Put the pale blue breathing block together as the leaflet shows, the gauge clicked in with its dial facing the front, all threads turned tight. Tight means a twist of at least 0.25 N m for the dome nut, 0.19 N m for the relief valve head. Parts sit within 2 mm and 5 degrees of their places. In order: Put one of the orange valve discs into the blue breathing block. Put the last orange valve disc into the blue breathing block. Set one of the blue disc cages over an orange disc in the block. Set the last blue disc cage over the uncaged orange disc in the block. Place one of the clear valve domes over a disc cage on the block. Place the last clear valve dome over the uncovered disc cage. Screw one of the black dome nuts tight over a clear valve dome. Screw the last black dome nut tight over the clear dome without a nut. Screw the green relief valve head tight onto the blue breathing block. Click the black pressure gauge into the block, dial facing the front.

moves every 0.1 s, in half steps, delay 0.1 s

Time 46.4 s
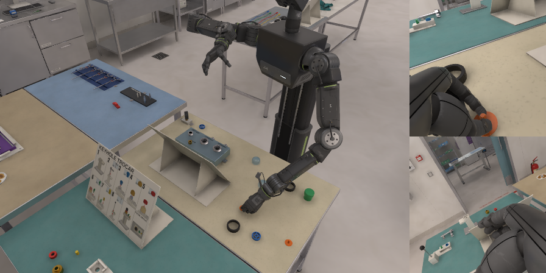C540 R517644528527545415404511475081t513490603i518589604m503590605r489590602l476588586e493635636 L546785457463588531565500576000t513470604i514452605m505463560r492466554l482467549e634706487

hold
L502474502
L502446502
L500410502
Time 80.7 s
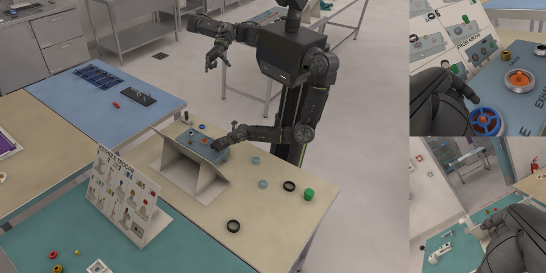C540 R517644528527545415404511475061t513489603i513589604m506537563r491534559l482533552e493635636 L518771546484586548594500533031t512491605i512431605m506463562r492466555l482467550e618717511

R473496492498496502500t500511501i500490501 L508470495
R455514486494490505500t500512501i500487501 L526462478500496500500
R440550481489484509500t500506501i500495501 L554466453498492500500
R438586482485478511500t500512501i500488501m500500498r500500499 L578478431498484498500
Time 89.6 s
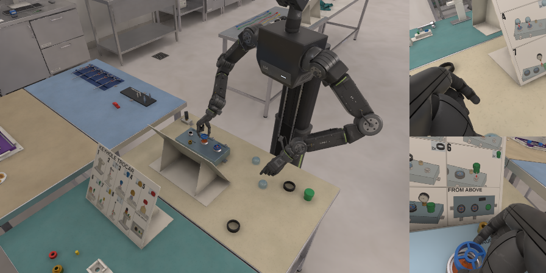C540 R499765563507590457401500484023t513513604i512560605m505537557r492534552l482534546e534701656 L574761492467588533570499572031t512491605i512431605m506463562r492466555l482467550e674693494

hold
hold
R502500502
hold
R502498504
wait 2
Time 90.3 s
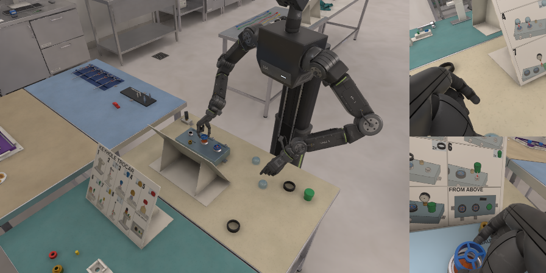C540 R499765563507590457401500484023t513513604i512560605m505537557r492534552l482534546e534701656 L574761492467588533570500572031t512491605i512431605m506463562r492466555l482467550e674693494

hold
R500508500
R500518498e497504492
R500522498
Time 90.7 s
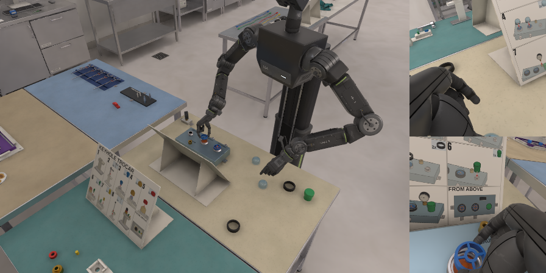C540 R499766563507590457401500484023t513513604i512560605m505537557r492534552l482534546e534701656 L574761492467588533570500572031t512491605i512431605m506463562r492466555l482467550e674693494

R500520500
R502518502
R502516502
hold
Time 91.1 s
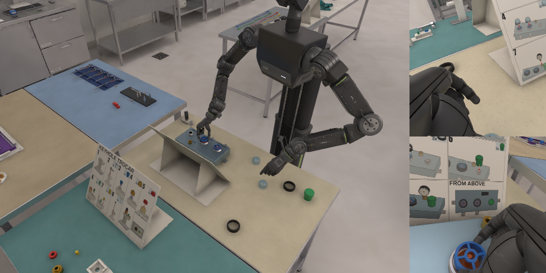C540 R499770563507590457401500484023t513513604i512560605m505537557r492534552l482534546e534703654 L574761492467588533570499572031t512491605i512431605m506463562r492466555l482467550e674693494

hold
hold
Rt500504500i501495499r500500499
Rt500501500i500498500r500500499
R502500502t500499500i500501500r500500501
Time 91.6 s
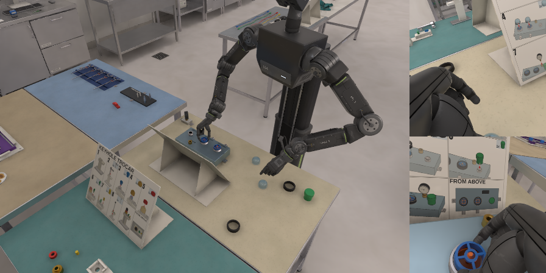C540 R499771563507590457401500484023t513513604i513560605m505537557r492534551l482534546e535703654 L574761492467588533570499572031t512491605i512431605m506463562r492466555l482467550e674693494

Rt500499500i500502500r500500501
Rt500498500i500502500
Rt500498500i500503500
Rt500495500i500508500m500500501l500500501
Rt500497500i500509500m500500503r500500502
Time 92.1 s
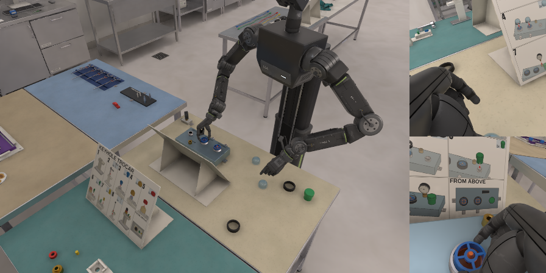C540 R499771563507590457401500484027t513511604i513562605m505537557r492534552l482534546e535703654 L574761492467588533570500572031t512491605i512431605m506463562r492466555l482467550e674693494

Rt500499500i500505500m500500504l500499502
Rl500499502
Rm500500502r500500502l500499502
hold
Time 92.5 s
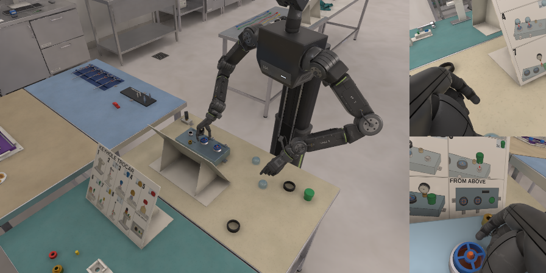C540 R499771563507590457401500484033t513508604i513570605m505537562r492534555l482533549e535703654 L574761492467588533570500572031t512491605i512431605m506463562r492466555l482467550e674693494

hold
R500480502 L507514493498506498500t500506500i500494500
R494462505500498500500 L515532485498510498500
R479456510500490500500 L520554478496516496500
R461462516498482498500 L520564476496518496500
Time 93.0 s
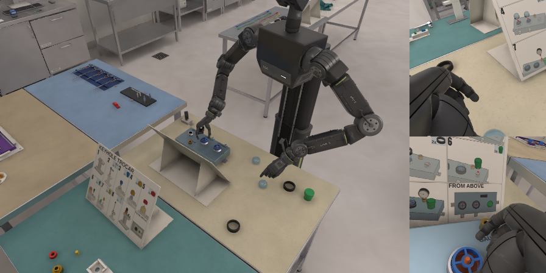C540 R499767563507590457401500483033t513508604i513570605m505537562r492534555l482533550e534702655 L576764490469589533573500569039t512496605i512426605m506463562r492466555l482467550e674692492

R452470520496476498500 L513558485
R450476523496472498500 L505544493
R460482520496476498500 L502526502
R471486517496484498500
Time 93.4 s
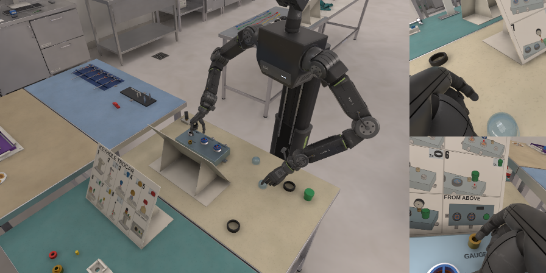C540 R491762566515589457405500468033t513508604i513570605m505537562r492534555l482533550e525693659 L577774487472590534577500564040t512497605i512425605m506463562r492466555l482467550e670693490

R485490509498492500500
R494494505 L502500502
R500498502500498500500
hold
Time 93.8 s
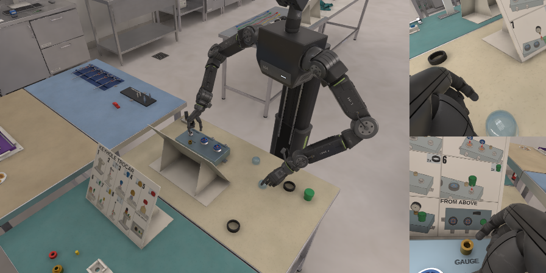C540 R488760568517588457407500463033t513508604i513570605m505537562r492534555l482533550e521689660 L578775488472590534577500564040t512497605i512425605m506463562r492466555l482467550e670694490

hold
L497512506
L493526513
L491536515
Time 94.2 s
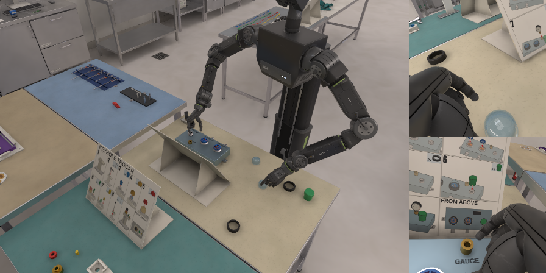C540 R488761568518588457407500463033t513508604i513570605m505537562r492534555l482533550e521688660 L577777488472590534577500564040t512497605i512425605m506463562r492466555l482467550e669695491

L490538517
L489534515
L493528513
L497516508
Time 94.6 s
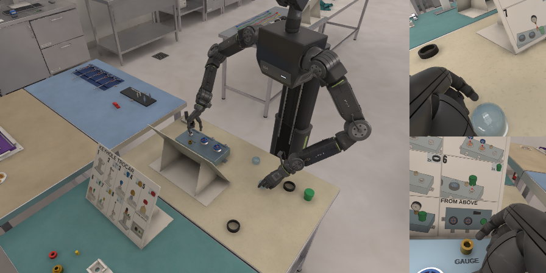C540 R488761568518588457407500463033t513508604i513570605m505537562r492534555l482533550e521688660 L575783491472590534577499564040t512497605i512425605m506463562r492466555l482467550e666700494

hold
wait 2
Lt500496500i500504500
hold
Lt500496500i500504500
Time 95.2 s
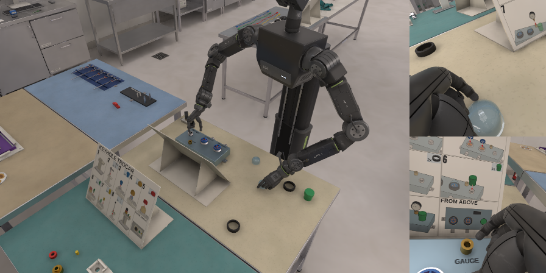C540 R488761568518588457407500463033t513508604i513570605m505537562r492534555l482533550e521688660 L575785492472590534577500564039t512496605i512426605m506463562r492466555l482467550e665702496

Lt500496500i500505500
hold
Lt500497500i500505500
Lt500496500i500505500
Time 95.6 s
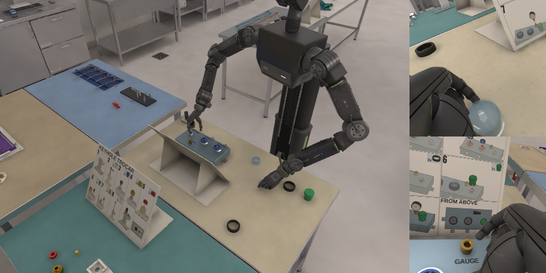C540 R488761568518588457407500463033t513508604i513570605m505537562r492534555l482533550e521688660 L575785492472590534577500564031t512491605i512432605m506463562r492466555l482467550e665702496

Lt500496500i500505500
Lt500496500i500506500
Lt501497500i501504500
Lt501496499i501504499m500500498r500500498l501500499
Lt501494499i501505499m500500497l501500498
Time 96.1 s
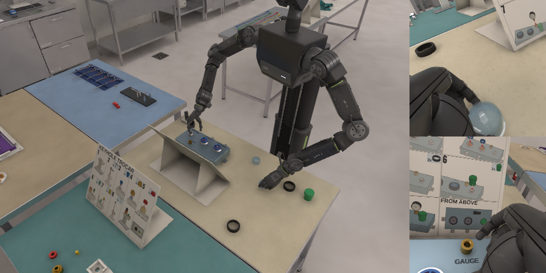C540 R488761568518588457407500463033t513508604i513570605m505537562r492534555l482533550e521688660 L575785492472590534577500564027t512489605i512436606m506463562r492466555l482467550e665702496

Lr500500497
Lt500494500m500500497l500500498
hold
hold
L497480506
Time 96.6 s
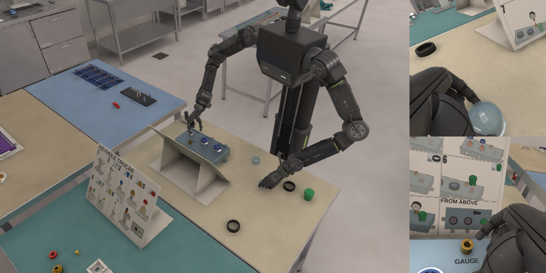C540 R488761568518588457407500463033t513508604i513570605m505537562r492534555l482533550e521688660 L575785492472590534577500564026t513489604i513436605m506463558r492466552l482467547e665702496

L487464513500502500500r500499499l500499499
L463456535500506500500
L439458560500510500500
L423460575500514500500
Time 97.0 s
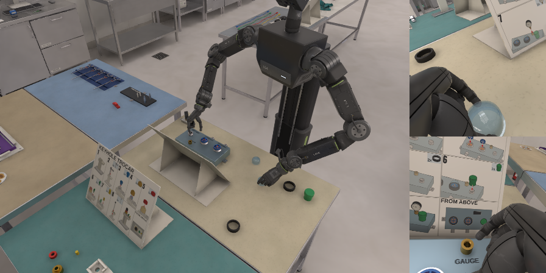C540 R488761568518588457407500463033t513508604i513570605m505537562r492534555l482533550e521688660 L572780494473590534578500563026t513489605i513436605m506463557r492466551l482466546e665701495

L417462580500516500500e446530501
L415464582500518502500
L413464582500518502500
L415466582500516500500
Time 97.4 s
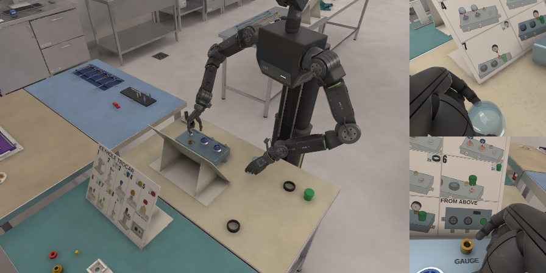C540 R488761568518588457407500463033t513508604i513570605m505537562r492534555l482533550e521688660 L557773508476590536583500555026t513489605i513436605m506463557r492466551l482466546e657706496

L415466584502516500500
L413464584502516500500
L413464582500516502500
L413466582500516502500e408522524
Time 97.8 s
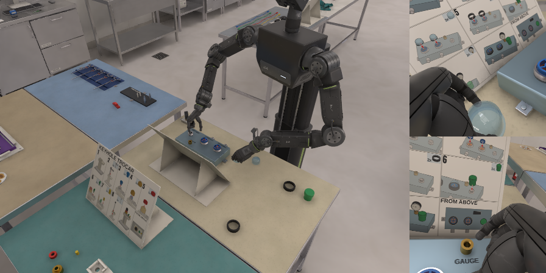C540 R488761568518588457407500463033t513508604i513570605m505537562r492534555l482533550e521688660 L542768523480590539588499547026t513489605i513436605m506463557r492466551l482466546e643713500

L415470582500518500500
L419476580500518500500
L426486573500514500500
L445500555500508502500
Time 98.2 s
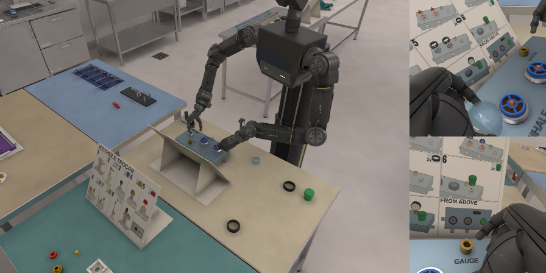C540 R488761568518588457407500463033t513508604i513570605m505537562r492534555l482533550e521688660 L526762538484590541593499537026t513489605i513436605m506463557r492466551l482466546e626716505

L467510533500504502500
L487512515
hold
hold
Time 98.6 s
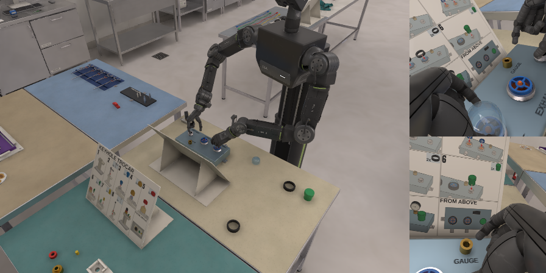C540 R487761568518588457407500463033t513508604i513570605m505537562r492534555l482533550e521688660 L518764546486590541594500533026t513489605i513436605m506463557r492466551l482466546e618717510

L502500500
hold
hold
L504506500
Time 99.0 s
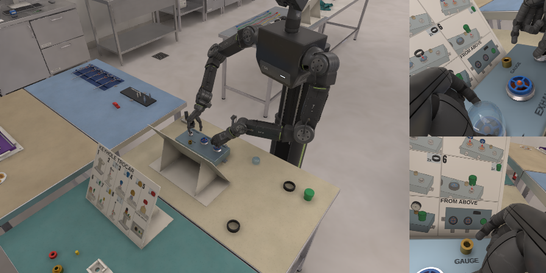C540 R488761568518588457407500463033t513508604i513570605m505537562r492534555l482533550e521688660 L518764546486590541594500533026t513489605i513436605m506463557r492466551l482466546e617717511

L504514498
L504518498
L504516498
L504516500
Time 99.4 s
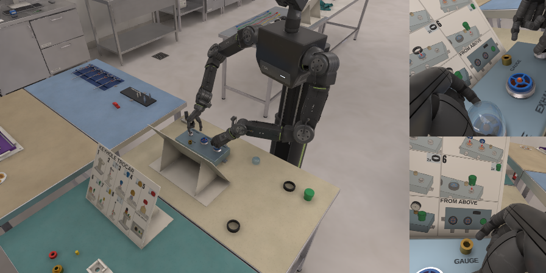C540 R488761568518588457407500463033t513508604i513570605m505537562r492534555l482533550e521688660 L518766546486590541594500533026t513489605i513436605m506463557r492466551l482466546e617717511

L504514500
hold
L502504500
L502500500
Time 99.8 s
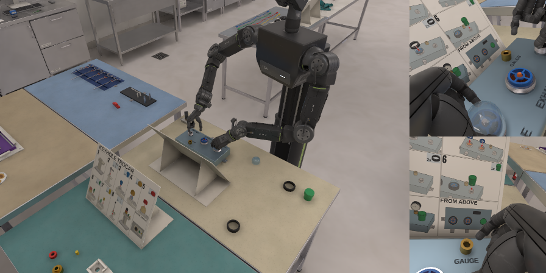C540 R488761568518588457407500463033t513508604i513570605m505537562r492534555l482533550e521688660 L518769546486590541594500533026t513489605i513436605m506463557r492466551l482466546e617717512

hold
hold
hold
hold
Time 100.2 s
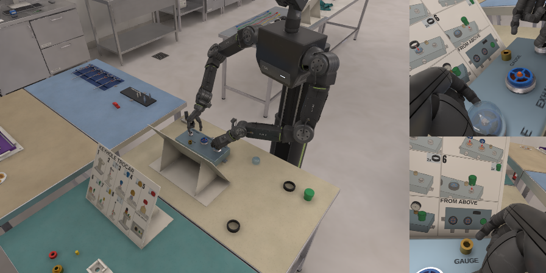C540 R488761568518588457407500463033t513508604i513570605m505537562r492534555l482533550e521688660 L518769546486590541594500533026t513489605i513436605m506463557r492466551l482466546e617717512

L504498500
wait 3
Lt500497500i500503500
Lt500499500i500501500
Lt500501500i500499500
Lt500502500i500498500
Lt500503500i500498500
Lt500503500i500497500
Lt500504500i500494500m500500502r500500502l500500501
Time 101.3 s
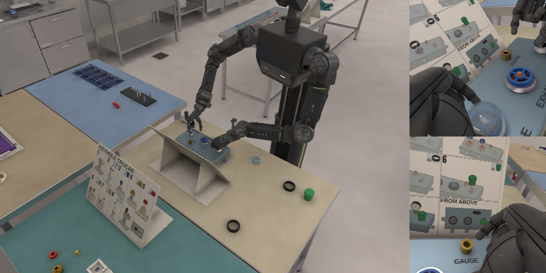C540 R488761568518588457407500463033t513508604i513570605m505537562r492534555l482533550e521688660 L518769546486590541594500533030t513491605i513434605m506463557r492466551l482466546e617717512

Lt500502500i500494500m500500503l500501502
Lm500500504l500501503
Lr500500502
hold
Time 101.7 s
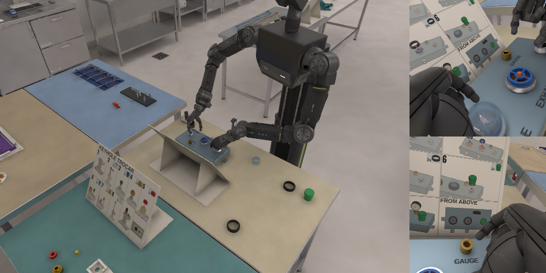C540 R488761568518588457407500463033t513508604i513570605m505537562r492534555l482533550e521688660 L518769546486590541594500533036t513494605i513428605m506463561r492466553l482467549e617717512

Ll501500501
Lr500500501
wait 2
L504476500t500503500i500497500
L510456497
L543460486e537494470
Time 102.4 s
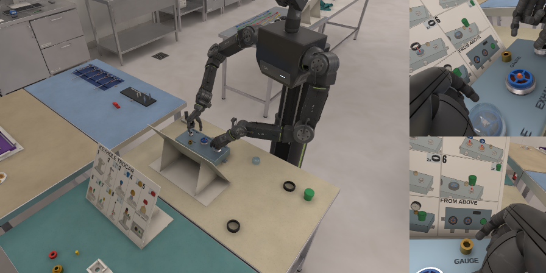C540 R488761568518588457407500463033t513508604i513570605m505537562r492534555l482533550e521688660 L518767546485590541594500533038t512495605i513426606m506463562r492466555l482467550e618717512

L580480473
L609502464
L621514459
L623520459
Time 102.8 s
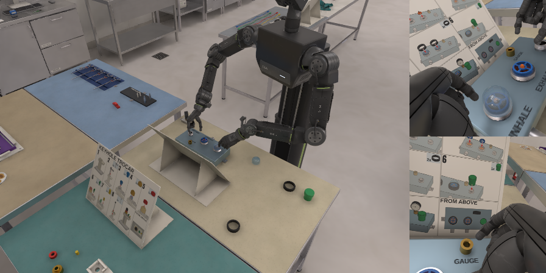C540 R488761568518588457407500463033t513508604i513570605m505537562r492534555l482533550e521688660 L532763541485590541594500533040t512497605i513425605m506463562r492466555l482467550e629716506

L623522459
L623524461
L623526461
L617530463
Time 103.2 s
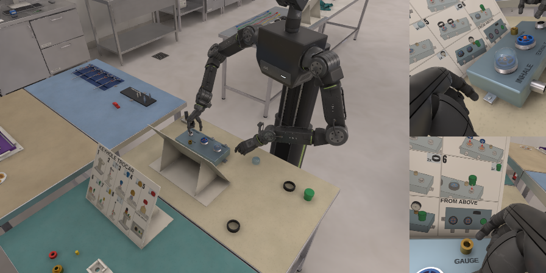C540 R488761568518588457407500463033t513508604i513570605m505537562r492534555l482533550e521688660 L554767534485590541594500533040t512497605i513425605m506463562r492466555l482467550e649711499

L608532470
L581532483
L552530493
L526522500
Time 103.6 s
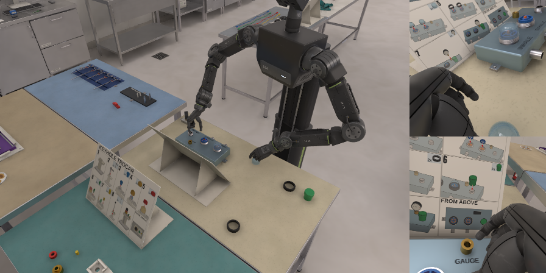C540 R488761568518588457407500463033t513508604i513570605m505537562r492534555l482533550e521688660 L571773529485590542594500533040t512497605i513425605m506463562r492466555l482467550e664703497

hold
hold
hold
L499512508
L495526514
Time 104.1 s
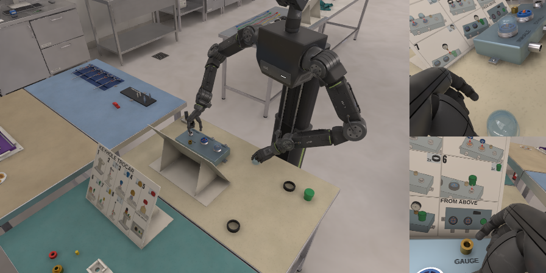C540 R488761568518588457407500463033t513508604i513570605m505537562r492534555l482533550e521688660 L573775529485590541594500533040t512497605i513425605m506463562r492466555l482467550e665702497

L494538521
L494538521
L496534518
L497528516
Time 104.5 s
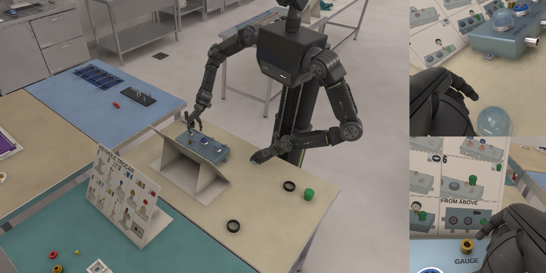C540 R488761568518588457407500463033t513508604i513570605m505537562r492534555l482533550e521688660 L572781531486590541594500533040t512497605i513425605m506463562r492466555l482467550e663706501

L501518510
hold
hold
hold
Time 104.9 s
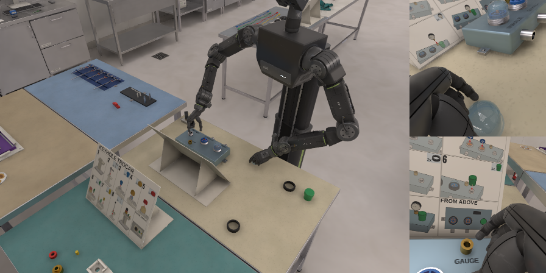C540 R488761568518588457407500463033t513508604i513570605m505537562r492534555l482533550e521688660 L571785534485590542594500533040t512497605i513425605m506463562r492466555l482467550e662708504

Lt500498500i500502500
Lt500496500i500504500
Lt500496500i500504500
Lt500496500i500504500
Lt500497500i500504500
Lt500497500i500505500
Lt500497500i500505500
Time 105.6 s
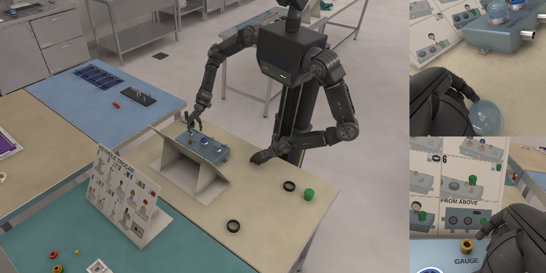C540 R488761568518588457407500463033t513508604i513570605m505537562r492534555l482533550e521688660 L571785534486590541594500533032t512492605i513430605m506463562r492466555l482467550e662708504

Lt500496500i500505500
Lt500496500i500505500
Lt500501500i500501500
Lt500496499i500505499r500500499
Lm500500498r500500498l500500498
Lt501494499m500500497
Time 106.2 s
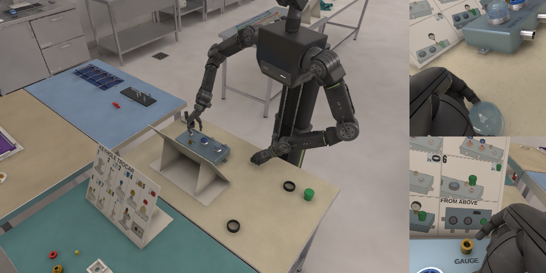C540 R488761568518588457407500463033t513508604i513570605m505537562r492534555l482533550e521688660 L571785534486590541594500533027t512489605i512436605m506463562r492466555l482467550e662708504

Lr500500498l500500498
Li501505500m500500498r500500498
Lt500495500m500500498l500499499
hold
